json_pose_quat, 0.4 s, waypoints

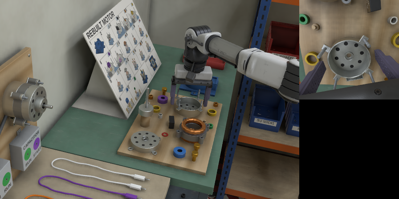R 656 57 49, 0 0 -100, 98 18 0, 96. Camera 635 1193 737, 11 -84 -53, -98 -18 8
{"arm": {"position": [0.656, 0.057, 0.049], "rotation": [0.001, -0.639, -0.769, -0.001], "gripper": 0.096}}

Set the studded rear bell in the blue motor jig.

{"arm": {"position": [0.656, 0.057, 0.042], "rotation": [0.000, -0.639, -0.769, -0.001]}}
